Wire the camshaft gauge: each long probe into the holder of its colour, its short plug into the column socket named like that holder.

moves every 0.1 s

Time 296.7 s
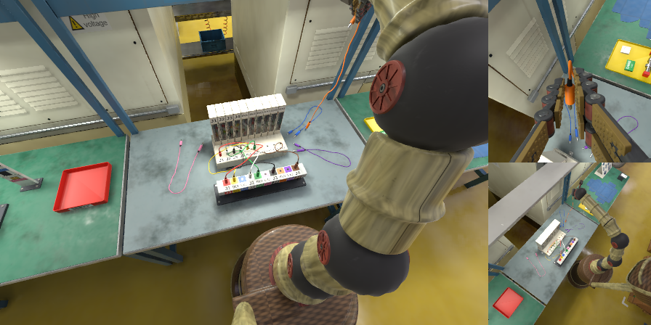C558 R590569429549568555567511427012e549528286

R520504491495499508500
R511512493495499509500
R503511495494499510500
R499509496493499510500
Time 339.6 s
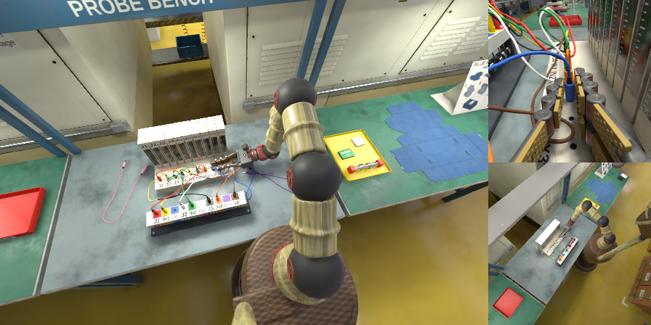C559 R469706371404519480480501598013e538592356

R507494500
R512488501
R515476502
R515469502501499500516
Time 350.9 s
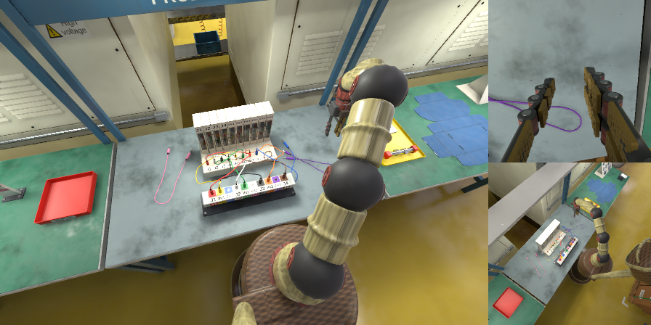C559 R616699418508599487599493510039e579575343

B489573500
B489570500
B490566499
B491561499
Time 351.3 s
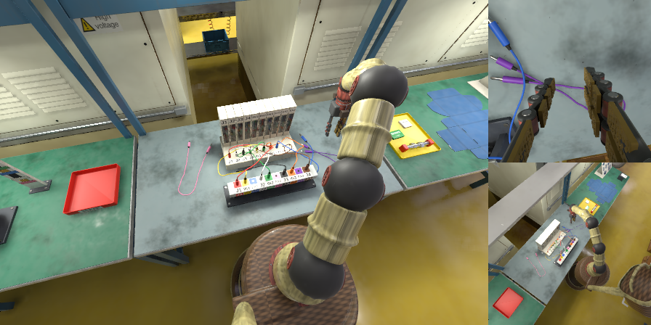C559 R617699418508599487599493510039e583575345

B492555500
B492547500
B494539500
B495531500
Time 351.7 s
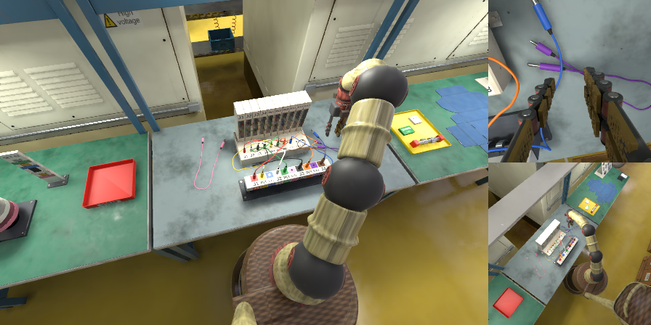C558 R617699418508599487599493510039e582575344

B497522500
B498512500
hold
hold
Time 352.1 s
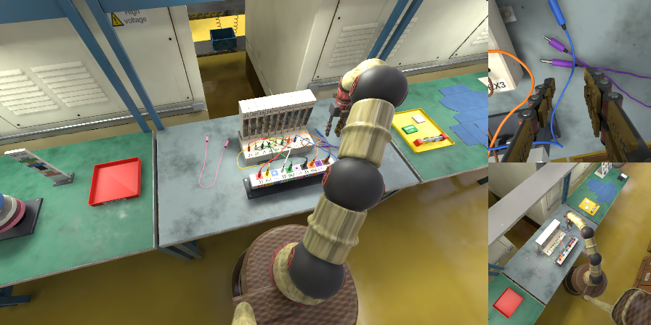C559 R617700418508599487599493510039e580575343

hold
hold
hold
hold
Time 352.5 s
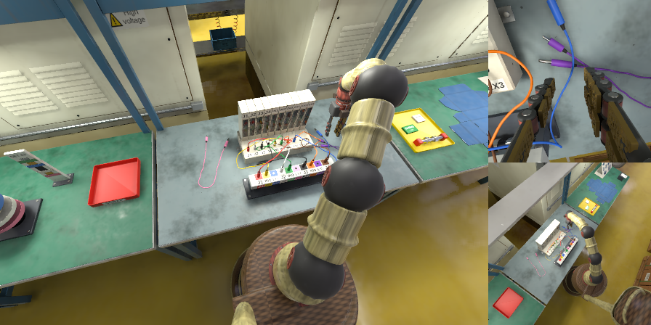C559 R616700417508599487599493510039e579575343

hold
hold
R500496499502491500500
R500494500503481501500
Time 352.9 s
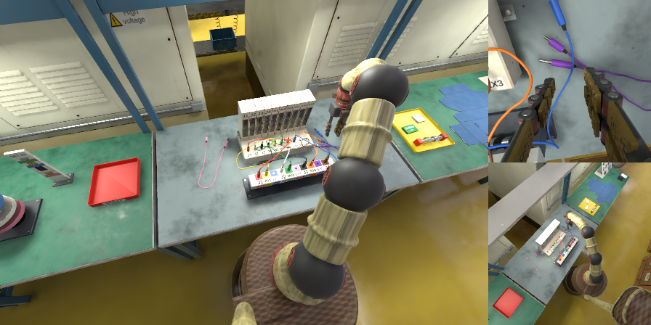C559 R616699417509599489598493518039e579574342

R500492501504473501500
R501494502504469501500
R502496503503466502500
R503498504502466502500
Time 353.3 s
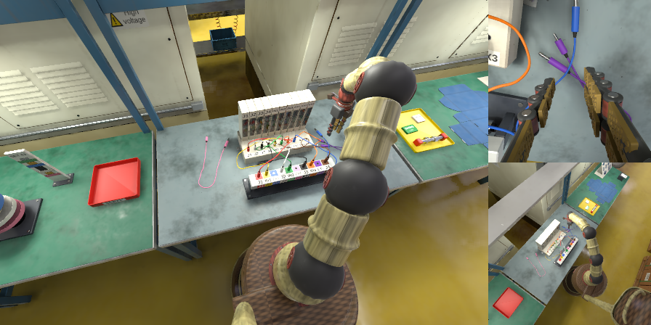C559 R617698419509599497585494553039e579570340

R504500505502466502500
R503501506502466502500
R502502505501466501500
R501503506501466501500
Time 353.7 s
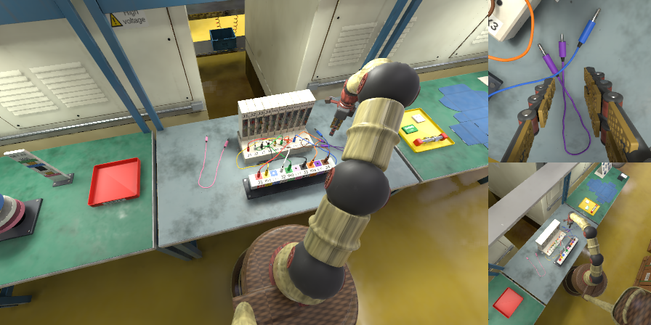C559 R619699422507600503546494589039e580571339

R501504506501466501500
R502504506500466501500
R501504506500466500500
R500504506500466500500
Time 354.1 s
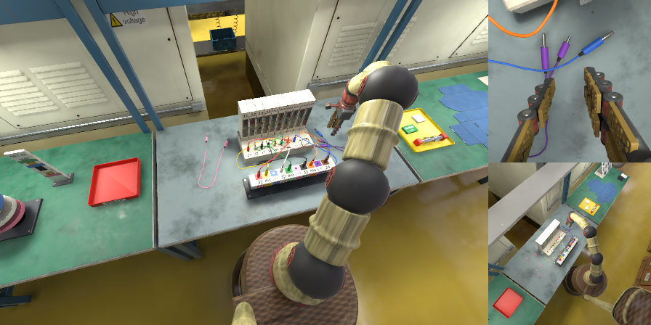C559 R619702425503600506500494600039e582573340

R499503506501466499500
R499503505501466499500
R498503505501466499500
R498503505501466499500
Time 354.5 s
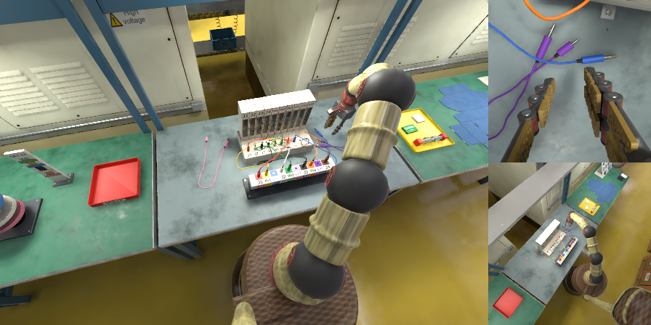C559 R619704428501600508454494589039e583576342

R497503506501466499500
R497503505501466499500
R496503504501466499500
R496502504502466499500
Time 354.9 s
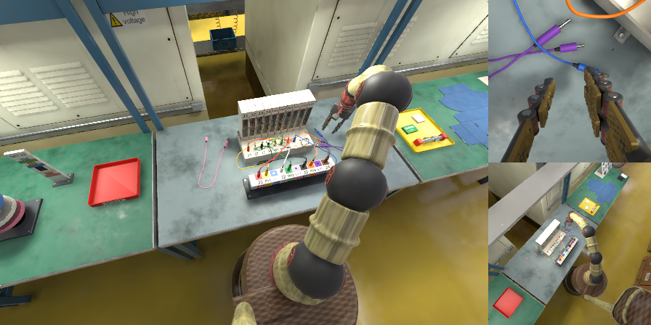C559 R618706430498600509422493562039e584578343

R495502504502466499500
R495503504502466499500
R495503503502466499500
R496504503503466500500
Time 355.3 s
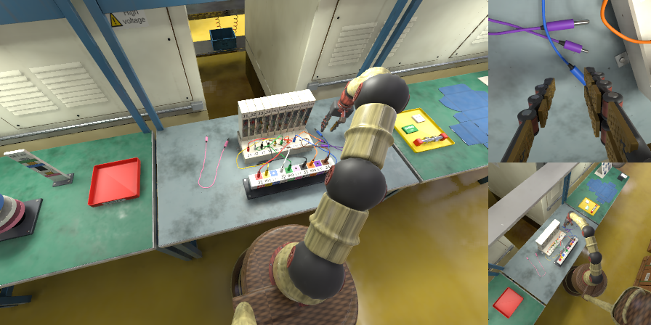C559 R616708432495599510401493513039e584581344

R496504502503466500500
R496505502503467500500
R497504501502469500500
R497504500502472501500
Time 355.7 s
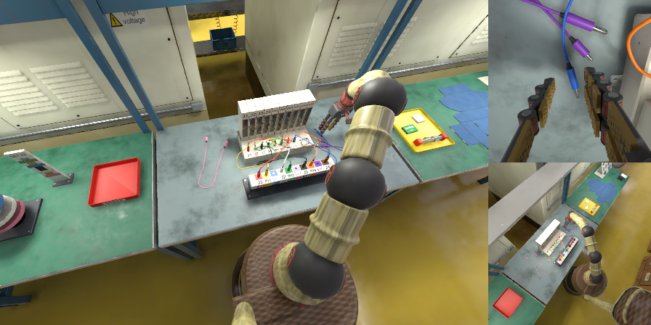C559 R615710433489599509405493468039e586584345

R498504499502479501500
R499502500501485500500
R499500499
R499498499500497500500
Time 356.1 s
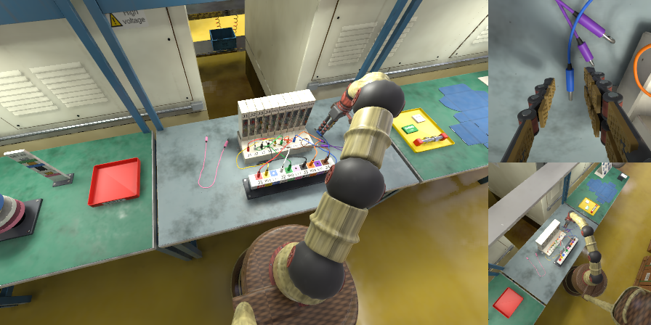C559 R615712433487599508413493452039e587587346

R499498498
hold
hold
R498508501501502500483
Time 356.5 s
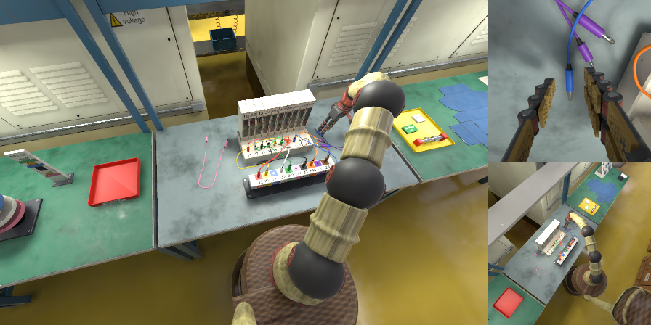C559 R615712433487599508413493451039e587587346

R496516502501503500500
R495521501
R497516502
R497514501
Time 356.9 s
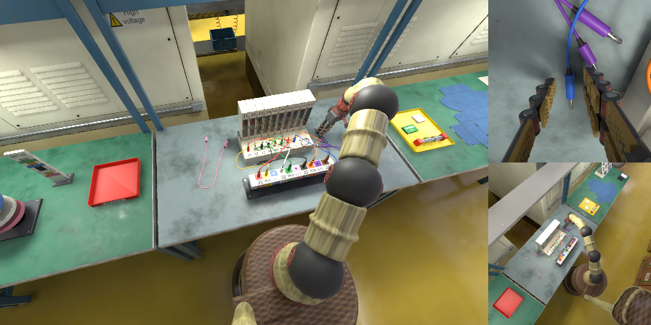C559 R614720435487599509412493454034e587591348

R497510500
R498506499
R499504499
hold
